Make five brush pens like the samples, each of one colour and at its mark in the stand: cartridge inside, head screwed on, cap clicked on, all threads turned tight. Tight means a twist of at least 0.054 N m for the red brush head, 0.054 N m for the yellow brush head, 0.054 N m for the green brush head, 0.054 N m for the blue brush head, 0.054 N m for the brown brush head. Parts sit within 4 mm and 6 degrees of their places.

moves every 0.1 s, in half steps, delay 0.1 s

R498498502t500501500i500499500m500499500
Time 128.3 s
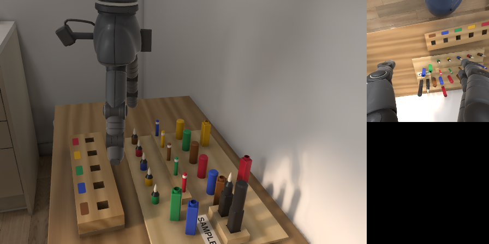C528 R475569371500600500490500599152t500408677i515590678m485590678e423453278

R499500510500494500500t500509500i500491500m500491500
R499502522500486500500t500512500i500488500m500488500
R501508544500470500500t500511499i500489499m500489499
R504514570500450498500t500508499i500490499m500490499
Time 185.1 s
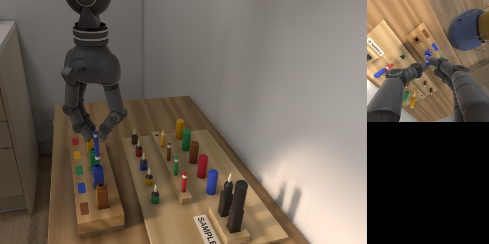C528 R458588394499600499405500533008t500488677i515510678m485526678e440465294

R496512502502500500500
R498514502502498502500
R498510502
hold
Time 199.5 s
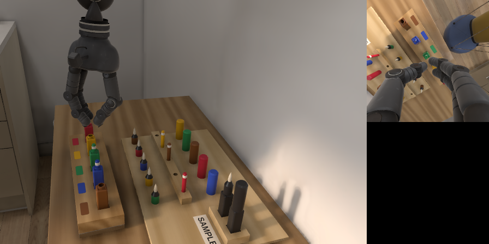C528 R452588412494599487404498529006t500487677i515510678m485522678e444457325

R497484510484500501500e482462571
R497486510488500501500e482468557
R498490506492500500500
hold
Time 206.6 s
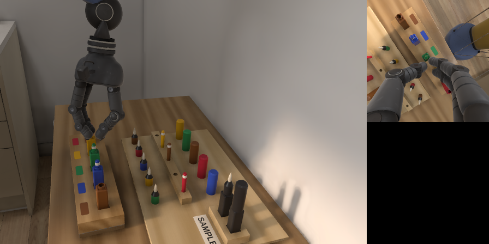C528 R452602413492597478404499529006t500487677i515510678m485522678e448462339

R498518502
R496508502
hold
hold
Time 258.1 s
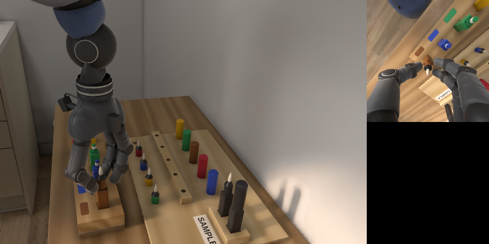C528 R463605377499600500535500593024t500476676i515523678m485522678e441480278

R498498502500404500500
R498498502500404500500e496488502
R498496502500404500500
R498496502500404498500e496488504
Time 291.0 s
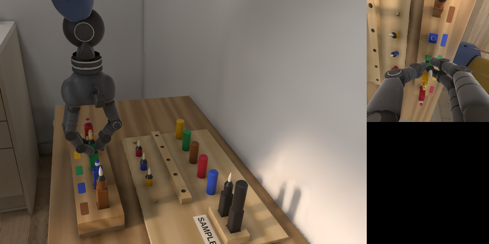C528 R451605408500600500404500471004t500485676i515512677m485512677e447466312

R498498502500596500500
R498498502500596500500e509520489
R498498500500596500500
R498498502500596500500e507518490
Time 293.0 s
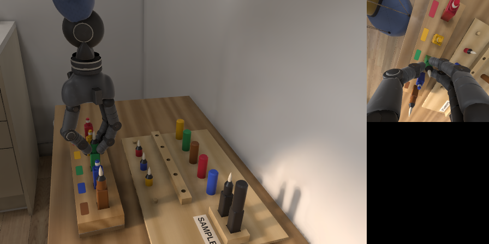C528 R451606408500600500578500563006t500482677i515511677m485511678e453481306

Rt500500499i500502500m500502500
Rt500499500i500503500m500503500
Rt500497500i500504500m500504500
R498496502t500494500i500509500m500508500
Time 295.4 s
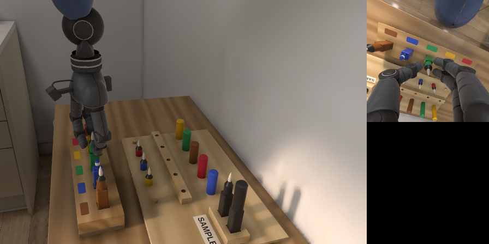C528 R451605407500600500425500567023t500476677i515522678m485522678e448471309

R498496504500404500500
R498498502500404500500e494484508
R498498502500404500500
R498496502500404500500
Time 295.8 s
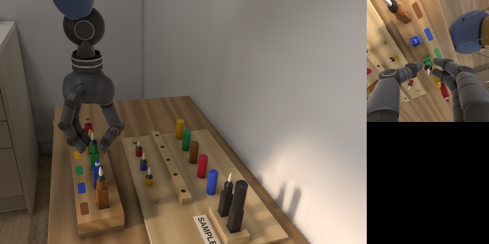C528 R451605407499600500400499499023t500476677i515522678m485522678e447467312

R498498502500404500500e491484509
R498498502500404498500
R496498504500404498500e491482509
R498496502500404500500
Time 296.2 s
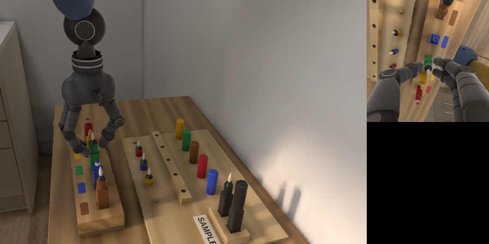C528 R451605408500600500427500432023t500476677i515522678m485522678e445462314

R498498502500404500500e494484508
R498498502500406500500
R496498502500406500500e491484509
R496498502500404500500
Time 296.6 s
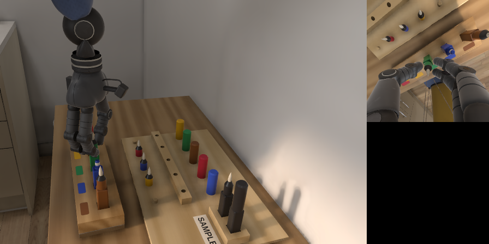C528 R451605408500600500490500400023t500476677i515522678m485522678e443458317

R496496502500404500500e491484509
R498496500500404500500
R498496502500404500500e489484511
R498498502500410500500
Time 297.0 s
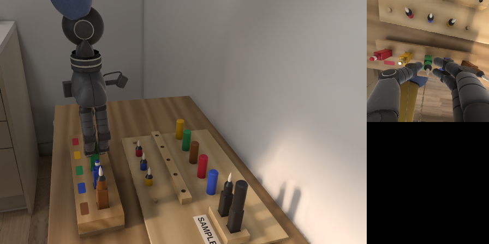C528 R451604408500600500552500415023t500476677i515522678m485522678e441455319

R496498502500422500500
R498498502500444500500e496490506
R498498500500474500500
hold
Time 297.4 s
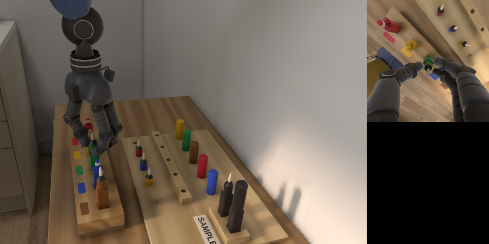C528 R451605408500600500591500459023t500476677i515522678m485522678e439451321

R498498502
hold
Rt500510500i500489498m500489498
hold
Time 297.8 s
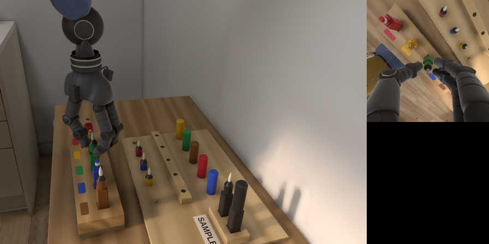C528 R451605408500600500591500459019t500478677i515520678m485520678e439451321

Ri500489498m500489498
Ri500490498m500491498
Rt500505499i500490498m500489497
Rt500508498i500489497m500488496
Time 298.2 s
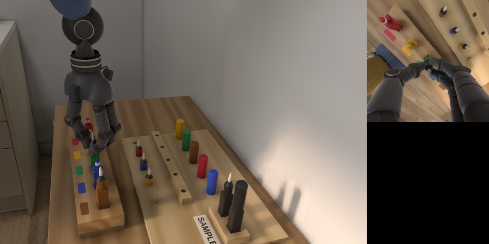C528 R451605408500600500591500459005t500483678i515510677m485511677e439451321

Rt500511496i500488496m500487495
Rt500514494i500486494m500486494
Rt500517492i500486493m500485493
Rt500520490
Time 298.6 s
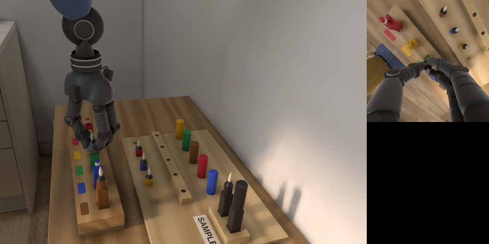C528 R451605408500600500591500459003t500483678i515508677m485508676e439451321

hold
hold
Rt500504499i500498498m500497498
R498498502500504500500t500506499i500497498m500495497
R498498502500528500500t500509498i500495497m500492496
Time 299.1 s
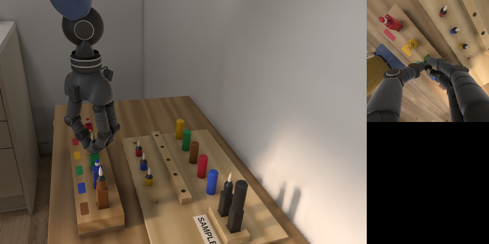C528 R451605408500600500591500459003t500483677i515508676m485509677e439451321

R498498502500560500500t500513496i500492495m500489494
R498498502500582500500t500516494i500490494m500486493e511518489
R498498502500590500500t500518493i500487494
R498498502498594500500
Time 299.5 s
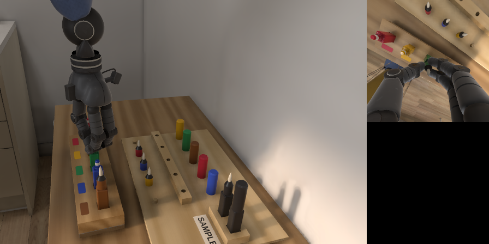C528 R451605408499600500562501421003t500483678i515509675m485509676e441455318

R498498502498596500500e513522489
R500496502500596498500
R498498502498596500500e511520489
R498498502498596500500
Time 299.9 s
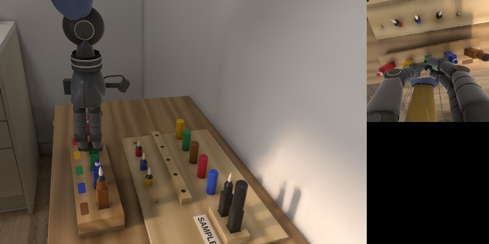C528 R451605408500600500493500400003t500484678i515508676m485509676e443459315

R498498502498596500500e511520491
R498498500500596500500
R498498502500596500500e511522487
R498498500498596500500
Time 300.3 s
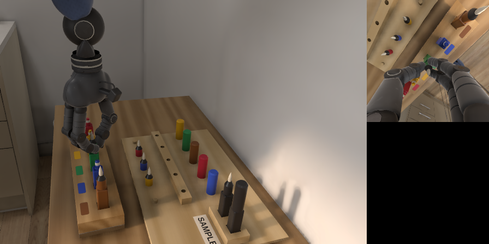C528 R451605408499600501428500430003t500484678i515508676m485509676e445463313

R498498502498596500500e511522491
R498498502500596500500
R498498502500596500500e509522489
R498498500500596500500
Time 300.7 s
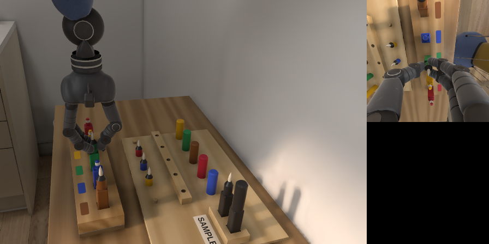C528 R451605408500600500400500496003t500484678i515508676m485509676e447468311

R498498502500596500500e509520491
R498498502500596502500
R498498502500596502500e509520491
R498498502500596500500
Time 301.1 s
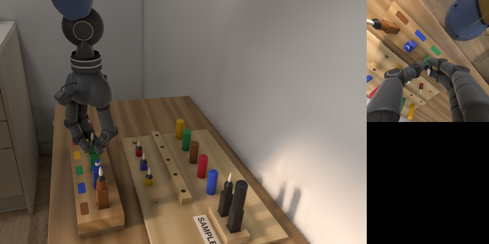C528 R451605407500600500418500557003t500484678i515508676m485509676e448471309

R496498502500596500500
R496498502500596500500e506520492
R498498502500596500500
R498498502500596500500e506520492
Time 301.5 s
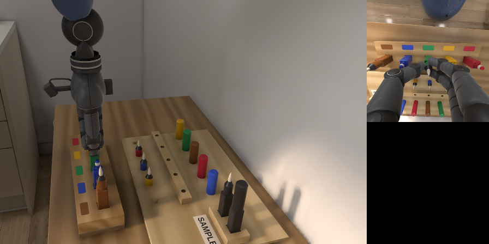C528 R451605407500600500477500597003t500484678i515508676m485509676e450475308

R498498502500596500500
R496498504500596500500e507520490
R498498502500588500500
R498498502500576500500
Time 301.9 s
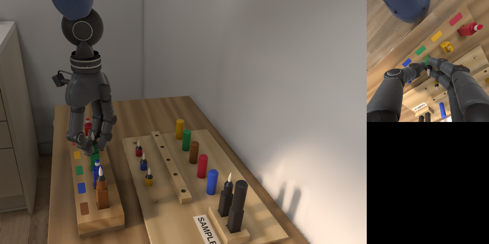C528 R451605407500600500555500583002t500484678i515508676m485509676e452479307

R498498502500550500500e504512492
R498498502500520500500
hold
hold
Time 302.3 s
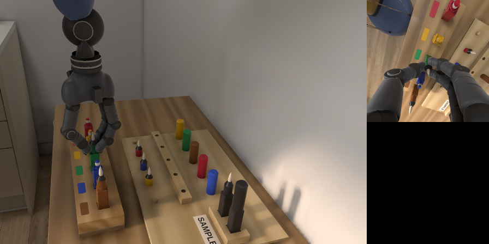C528 R451605407499600500578501563002t500484678i515508676m485509676e452480307

hold
Rt500502499i500498500m500497500
Rt500501500i500499500m500499500
Rt500501500i500499500m500500499
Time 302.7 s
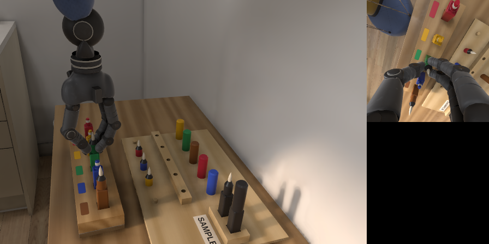C528 R451605408499600500577501563004t500483678i515509676m485510677e452480307

Rt500500499i500501499m500501499
Rt500498499i500502499m500502499
Rt500497500i500504500m500503500
R498496502500496500500t500492500i500510501m500509501
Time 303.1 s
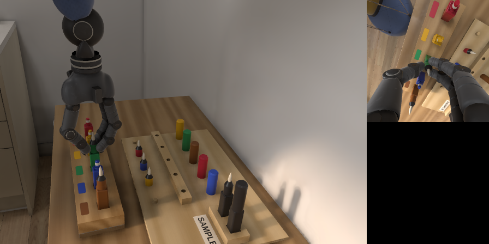C528 R451605407500600500577501563009t500480678i515511676m485512676e452480306

R498496502500468500500t500495499i500512502m500512502
R498498502500438500500m500509502e496492500
R498498500500418500500t500501499i500504501m500504501
R498498502500408500500e494486500
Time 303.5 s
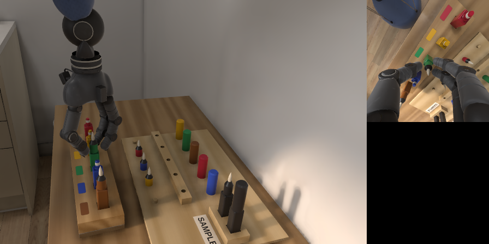C528 R451605407499600500553501585024t500475677i515522678m485522678e452479307

R500498502500404500500
R500496502500404500500e494484502
R498496502500404500500
R498498500500404498500e494484502
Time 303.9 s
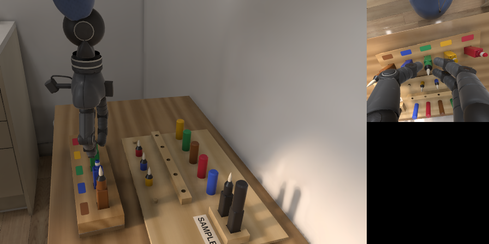C528 R451605407499600500474500597024t500476677i515523678m485522678e450475308

R498498502500406500500
R498496504500404500500e494486504
R498498502500404500500
R498498502500404500500e494484504
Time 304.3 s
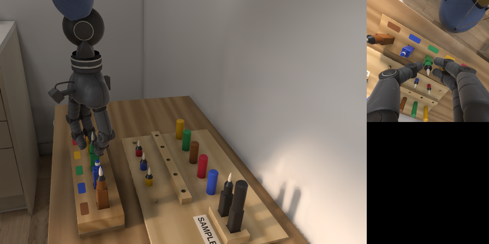C528 R451605407500600500422500562024t500476677i515523678m485522678e449472309

R500498502500404500500
R500498502500404500500e494484508
R498498502500404500500
R496496502500404500500e492484505
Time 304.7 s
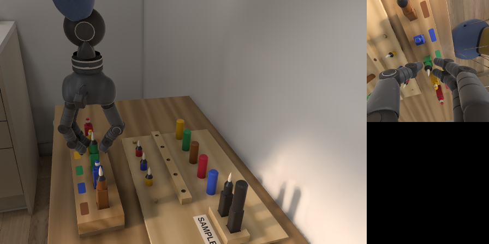C528 R451605407499600500401499485024t500476677i515523678m485522678e447467312

R496498502500404500500
R498498504500404500500e494484508
R498496502500404500500
R498496502500404500500e492482507
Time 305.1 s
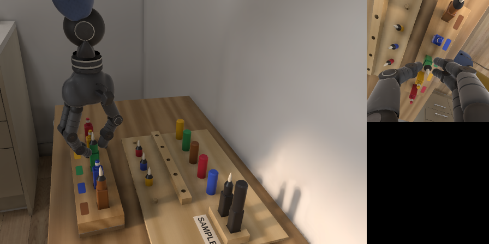C528 R451605408499600499437499422024t500476677i515523678m485522678e445462314

R498498502502404500500
R498498502500404500500e492482507
R498498502500404500500
R496496502500404500500e491482511
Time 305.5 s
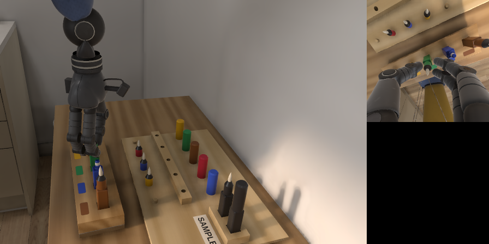C528 R451605407499600499496499400024t500476677i515523678m485522678e443459316

R496498502500404500500
R498498502500404500500e491484509
R498498502502404500500
R496496500500414500500e492484507
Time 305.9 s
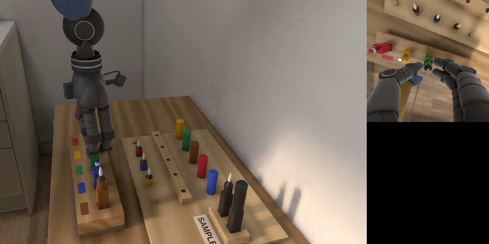C528 R451605408499600500571500429024t500476677i515523678m485522678e440454319

R496498500500428500500
R498498502500454500500
R498498502500482500500
hold
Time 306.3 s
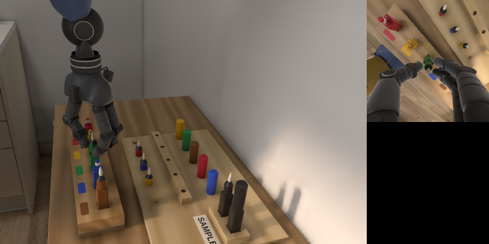C528 R451605407499600500591500459024t500476677i515523678m485522678e439452321

hold
Rt500504500i500496500m500496500
Rt500510500i500490499m500490499
Ri500490499m500490499
Ri500489498m500489498
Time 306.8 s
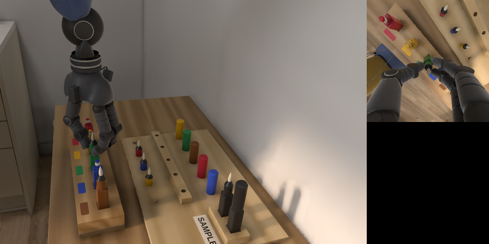C528 R451605407499600500591500459009t500484677i515516677m485515677e439452321

Rt500504499i500489497m500491498
Rt500505499i500488497m500489497
Rt500508497i500487495m500488495
Rt500511496i500486495m500487495
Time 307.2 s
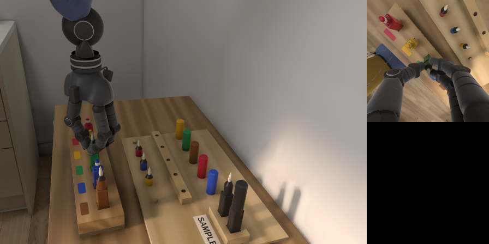C528 R451605407499600500591500459005t500482678i515511677m485508676e439452321

Rt500515494i500485493m500486493
Rt500518492m500486493
hold
hold
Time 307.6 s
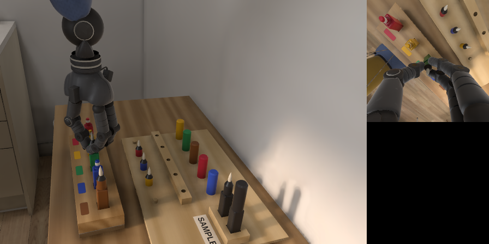C528 R451605407499600500591501459003t500483678i515510677m485507676e439452321

R498498502500532500500e502506498
R500498502500566498500
R500498502500584498500
R498498502498592500500e515522489
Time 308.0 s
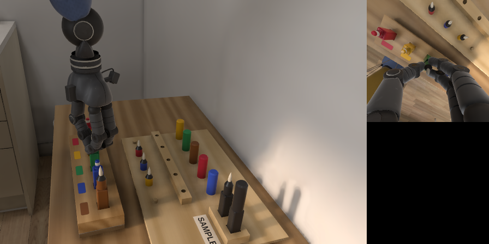C528 R451605408500600500573500432003t500483678i515510677m485507676e440453320

R498498504500596500500
R500498504500596500500e513522487
R500498502500596500500
R498498500498596500500t500505498i500494497m500498499e511522489
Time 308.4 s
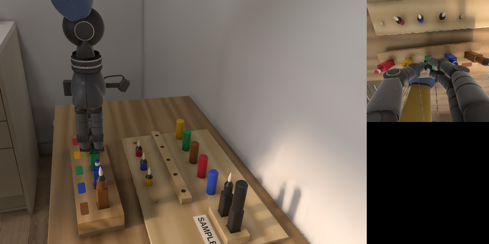C528 R451605408499600500510500400003t500483678i515510677m485507676e442457317

R498498502498596500500t500508497i500491495m500498498
R500498502500596500500t500511496i500489494m500497497e511522489
R500498502500596500500t500515494i500486493m500494496
R498498502500596500500t500518493i500486493m500492496
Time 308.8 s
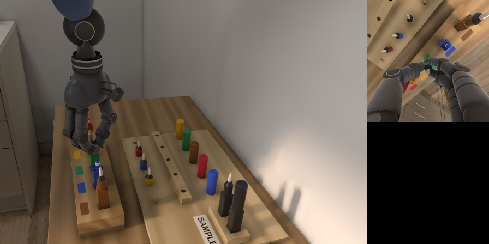C528 R451605408499600500434500425004t500483678i515509676m485509675e445463314

R498498500498596500500t500520492m500490496e511522489
R498498500498596500500
R496498502500596500500e509520491
R498498502500596500500t500503499i500493498m500495499
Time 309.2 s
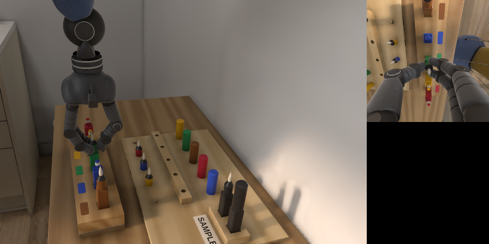C528 R451605408500600500401500489003t500485677i515510676m485509676e447467311

R498498502500596500500t500504499i500490497m500492499e507518490
R498498502500596500500t500506498i500488496m500490498
R498498500500596500500t500510496i500487495m500489497
R498500500500596500500t500514494i500485493m500488495e509524491
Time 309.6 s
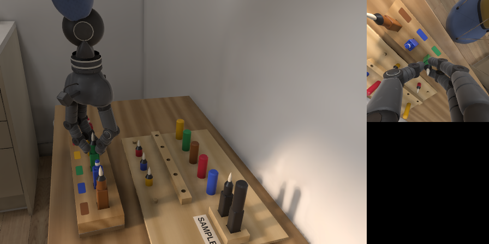C528 R451605408500600500414500551004t500482678i515508677m485507677e448470310

R498500502500596500500t500518491i500486493m500490494
R496500502500596502500e508522493
R496498502500596502500
R498498502500596500500t500507499i500497498m500500499e506520492
